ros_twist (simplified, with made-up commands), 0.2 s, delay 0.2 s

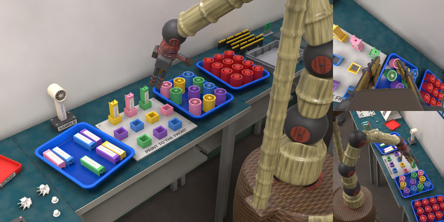R 550 227 937, 52 -3 -85, 62 -68 40, 53. Base. Camera -565 781 1660, 72 -38 -58, -47 -88 -1

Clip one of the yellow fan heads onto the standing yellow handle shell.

twist: {linear: {x: 0.059, y: -0.137, z: -0.039}, angular: {x: -0.15, y: 0.66, z: 0.76}}
gripper: {position: 0.053}
cmd_vel: {linear: {x: 0.000, y: 0.000}, angular: {z: 0.00}}
